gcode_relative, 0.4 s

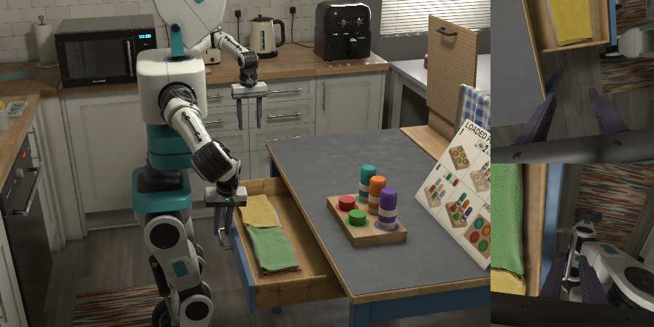R 156 -232 788, -12 20 -97, -99 -4 11, 24. L 330 212 972, 0 0 -100, -100 -2 0, 60. Base. Camera 3 -1851 1776, 13 90 -42, 99 -16 -3

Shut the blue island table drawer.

T1 G91 G1 X-2.2 Y0.9 Z-25.3 A-6.9 B-1.8 C-0.1 S24.2
